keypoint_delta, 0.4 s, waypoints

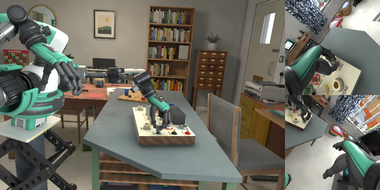R -241 147 619, 1 100 0, 99 -1 -15, 96, tips 15 -12 123, 21 106 124, 4 106 125, -13 107 122, -28 104 102. L 88 351 861, -2 100 0, -90 -2 43, 13, tips 16 -32 124, 24 -61 125, 6 -60 125, -10 -40 59, -21 -40 53. Base. Camera 433, 1 24 97, 100 -5 0

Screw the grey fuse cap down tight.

R502499500498499502498501502 L501498502526501503478500493t501480493i499508497m500510496r500499498l500498498 B500501500
